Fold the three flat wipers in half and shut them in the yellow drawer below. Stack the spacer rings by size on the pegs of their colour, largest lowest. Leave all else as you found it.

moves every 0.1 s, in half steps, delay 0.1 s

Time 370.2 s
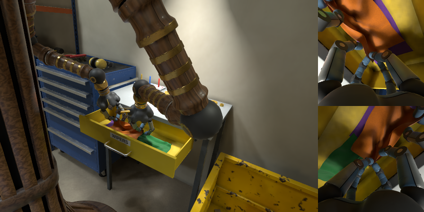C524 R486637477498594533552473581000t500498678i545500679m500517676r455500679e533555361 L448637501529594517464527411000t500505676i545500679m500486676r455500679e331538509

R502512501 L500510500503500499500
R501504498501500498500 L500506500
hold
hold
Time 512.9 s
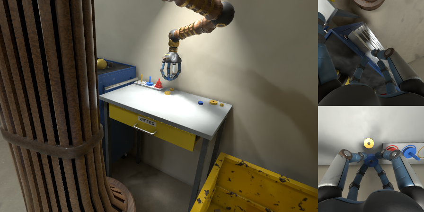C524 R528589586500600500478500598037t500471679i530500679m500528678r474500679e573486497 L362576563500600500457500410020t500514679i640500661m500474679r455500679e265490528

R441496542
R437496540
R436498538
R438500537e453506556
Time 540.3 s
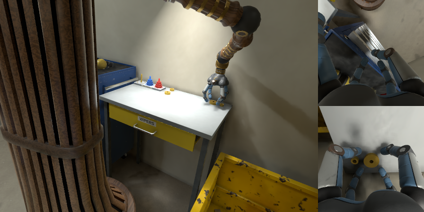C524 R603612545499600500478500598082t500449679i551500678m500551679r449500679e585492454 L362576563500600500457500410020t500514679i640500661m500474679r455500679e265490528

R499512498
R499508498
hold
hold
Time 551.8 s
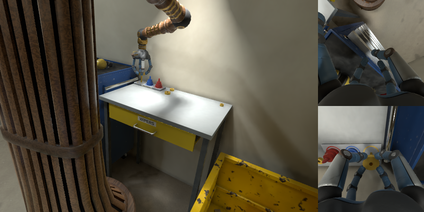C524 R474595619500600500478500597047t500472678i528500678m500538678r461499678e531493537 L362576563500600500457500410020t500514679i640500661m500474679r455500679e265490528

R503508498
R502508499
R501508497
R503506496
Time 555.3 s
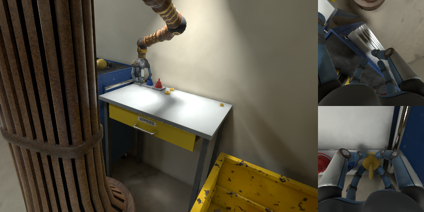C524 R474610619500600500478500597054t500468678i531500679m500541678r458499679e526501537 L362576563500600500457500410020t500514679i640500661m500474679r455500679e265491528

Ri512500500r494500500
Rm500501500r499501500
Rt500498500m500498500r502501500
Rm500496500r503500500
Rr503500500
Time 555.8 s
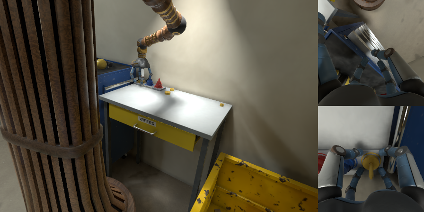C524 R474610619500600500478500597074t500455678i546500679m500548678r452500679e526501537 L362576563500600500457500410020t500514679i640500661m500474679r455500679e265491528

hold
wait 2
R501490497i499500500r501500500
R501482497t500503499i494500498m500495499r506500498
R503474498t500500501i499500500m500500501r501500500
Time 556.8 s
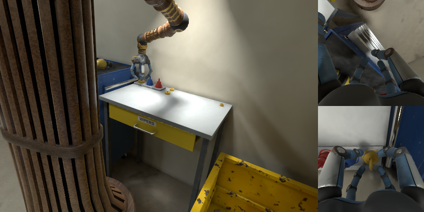C524 R474602619500600500478500597067t500457679i542500678m500543678r458500678e529497537 L362576563500600500457500410020t500514679i640500661m500474679r455500679e265490528

R504456495t500499500e508480502
R510452490e517478497
R522450481e530476488
R540466469e542484477
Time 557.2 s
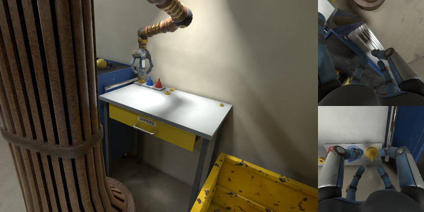C524 R475593618501600501478500598069t500455679i544500679m500544679r456500678e533492536 L362576563500600500457500410020t500514679i640500661m500474679r455500679e265491528

R554484456e550492467
R562496447e555498460
R564500446e555498455
R564500446e553498455
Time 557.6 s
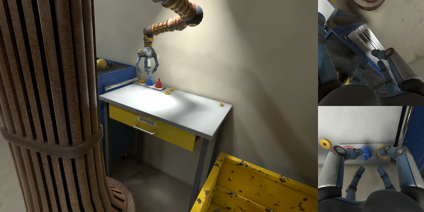C524 R487588609501600501479499598069t500455679i544500679m500544679r456500678e545488529 L362576563500600500457500410020t500514679i640500661m500474679r455500679e265491528

R564500446498500501500e550498454
R565500448e550500449
R565500448e549494448
R564500446
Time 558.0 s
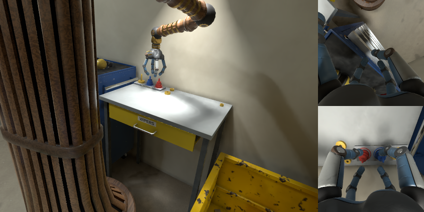C524 R501588597500600501478499598069t500455679i544500679m500544679r456500678e558488517 L362576563500600500457500410020t500514679i640500661m500474679r455500679e265490528

R565500448
R563506449
R560516451e531502453
R551532456e523508460
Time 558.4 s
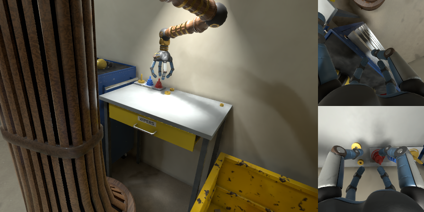C524 R515590586500600501478499598069t500455679i544500679m500544679r456500678e568487504 L362576563500600500457500410020t500514679i640500661m500474679r455500679e265490528

R545546461e516518463
R538558465e508530470
R535562472e502532478
R523554480e496532489
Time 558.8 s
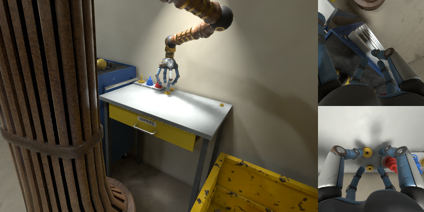C524 R524601578500600500478500598069t500455679i544500679m500544679r456500678e573490495 L362576563500600500457500410020t500514679i640500661m500474679r455500679e265491528

R512540489e494524497
R503532494e492518502
R501526497e491516505
R501522497e492514507
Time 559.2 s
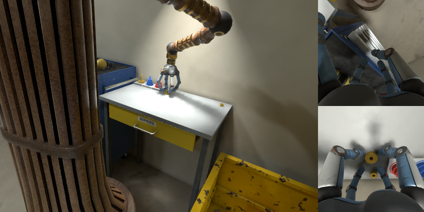C524 R527610577500600500479500598069t500455679i544500679m500544679r456500678e572496492 L362576563500600500457500410020t500514679i640500661m500474679r455500679e265490528

R501518497
R499512498
R499508498
hold
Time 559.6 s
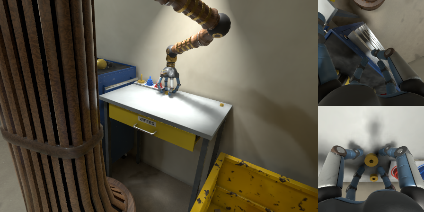C524 R527614577500600500478500598069t500455679i544500679m500544679r456500678e571498493 L362576563500600500457500410020t500514679i640500661m500474679r455500679e265491528

R501500497
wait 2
Rt500503500i498500500m500497500r502500500
Rt500505500i496500500m500495500r504500500
Rt500505500i496500500m500495500
R499500498t500505500i496500500m500495500r504500500
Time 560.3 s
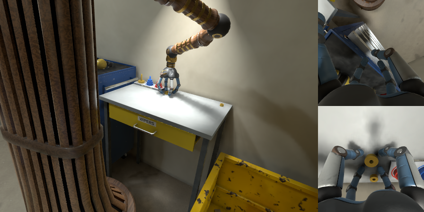C524 R527614577500600500478500598064t500458679i543500679m500542679r457500678e571498493 L362576563500600500457500410020t500514679i640500661m500474679r455500679e265491528

Rt500505500i496500500m500495500r504500500
Rt500505500i496500500m500495500r504500500
Rt500505500i496500500m500495500r504500500
Rt500505500i496500500m500495500r504500500
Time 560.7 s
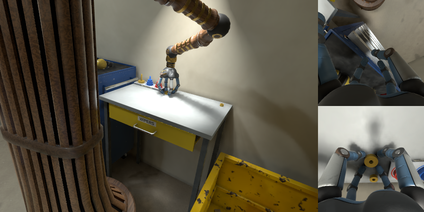C524 R527614577500600500478500598052t500465679i538500679m500536679r462500679e571499493 L362576563500600500457500410020t500514679i640500661m500474679r455500679e265491528

Rt500505500i496500500m500495500r504500500
R501498497t500505500i496500500m500495500r504500500
Rt500502500i496500500m500494500r504500500
Rt500500499i495500500m500499499r504500500
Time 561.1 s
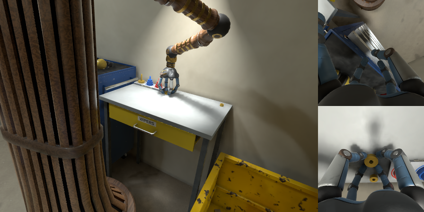C524 R527614577500600500478500598042t500470679i533500679m500531679r467500679e571499493 L362576563500600500457500410020t500514679i640500661m500474679r455500679e265491528

Ri495500500r504500500
Ri501500500m500500499r504500500
Ri498500499m500498499r501500500
Rt500504498i492500496m500492497r505500497
Rt500508497i486500494m500487495r511500495
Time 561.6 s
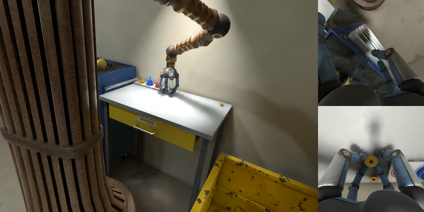C524 R527614577500600500478500598042t500469679i532500679m500531679r471500679e571499493 L362576563500600500457500410020t500514679i640500661m500474679r455500679e265491528

Rt500510496i483500493m500484493r514500493
Ri485500493
hold
hold
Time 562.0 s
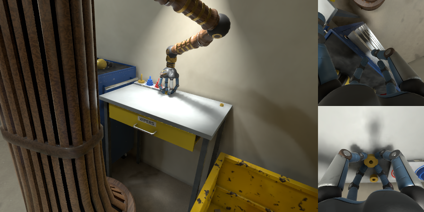C524 R527614577500600500478500598038t500471678i529500678m499529678r471500678e571499493 L362576563500600500457500410020t500514679i640500661m500474679r455500679e265491528

Rm501486494
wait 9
Rm502486493r514502493
hold
hold
R501494497
R501490497
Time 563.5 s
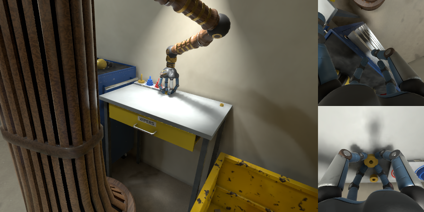C524 R527614577500600500478500598038t500471678i529500678m500529678r472500678e571499493 L362576563500600500457500410020t500514679i640500661m500474679r455500679e265491528

R501484497
R499478498
R499472498
R499468498
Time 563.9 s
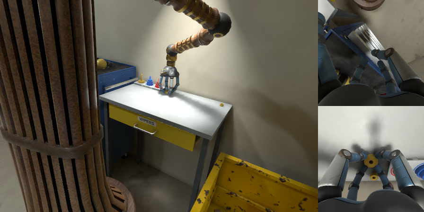C524 R527611577500600500478500598038t500471678i529500678m500529678r472500678e572497492 L362576563500600500457500410020t500514679i640500661m500474679r455500679e265491528

R499464498
R498458501e504476507
R493448508e502470512
R486438517e501466518
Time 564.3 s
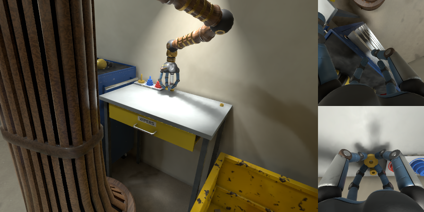C524 R527604577500600500479500598038t500471678i529500678m500529678r472500678e573493492 L362576563500600500457500410020t500514679i640500661m500474679r455500679e265490528

R482440529
R478446538
R469460543
R458474544
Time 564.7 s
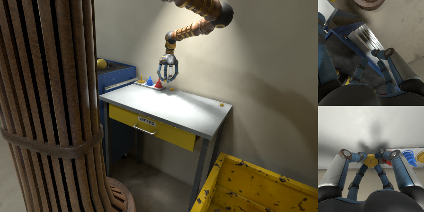C524 R523591583500600500478500598038t500471678i529500678m500529678r472500678e572487497 L362576563500600500457500410020t500514679i640500661m500474679r455500679e265490528

R448486543e463500557
R444494543e458502560
R442498544e456506557
R442498544e454508553
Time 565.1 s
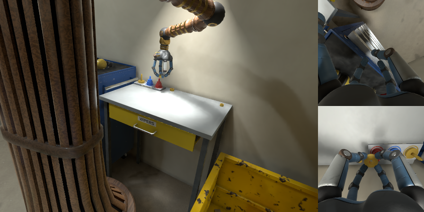C524 R512588593500600500479500598038t500471678i529500678m500529678r472500678e565486509 L362576563500600500457500410020t500514679i640500661m500474679r455500679e265491528

R442498544e451508552
R443498541e450508551
R443496541e449508549
R444496543e447506548
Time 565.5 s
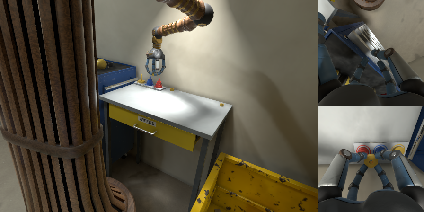C524 R501588602500600499479501598038t500471678i529500678m500529678r472500678e555488520 L362576563500600500457500410020t500514679i640500661m500474679r455500679e265490528

R444498543e442506548
R443500541e440506548
R440504540e438510544
R443506537e437512540
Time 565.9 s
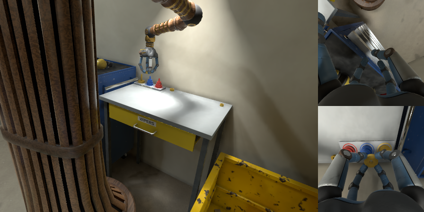C524 R488589612500600499478501598038t500471678i529500678m500529678r472500678e543488531 L362576563500600500457500410020t500514679i640500661m500474679r455500679e265490528

R454506528i485499493m502487494r513501494e449510528
R469504518e462508521
R485500506e479506512
R497498499e491502505
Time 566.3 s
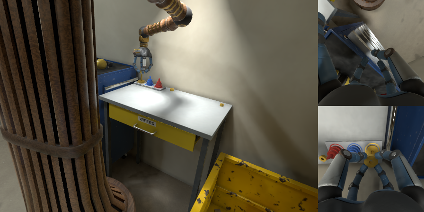C524 R476591620500600499479501598038t500471678i529499678m500529678r472500678e532490537 L362576563500600500457500410020t500514679i640500661m500474679r455500679e265491528

R502496499
hold
R501498497
R501502497
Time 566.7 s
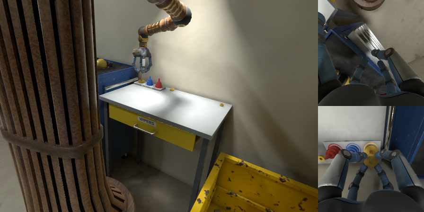C524 R475590621500600500479500598038t500471678i529499678m500529678r472500678e532490538 L362576563500600500457500410020t500514679i640500661m500474679r455500679e265491528

R501506497501498502500
R501508497
R503510498
R501510497
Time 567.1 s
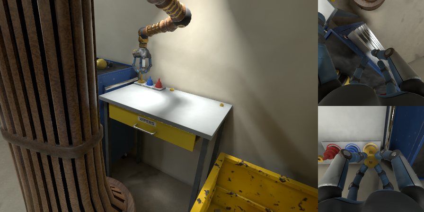C524 R475592621499600500478500597038t500471678i529499678m500529678r472500678e532491537 L362576563500600500457500410020t500514679i640500661m500474679r455500679e265491528

R501508497
R500508496
R500508496
R501508497
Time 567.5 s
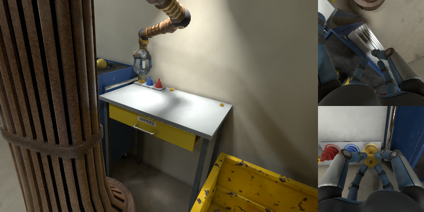C524 R475595621499600500478500597038t500471678i529499678m500529678r472500678e531493537 L362576563500600500457500410020t500514679i640500661m500474679r455500679e265491528

R503508498
R503508496
R501508497
R501508497
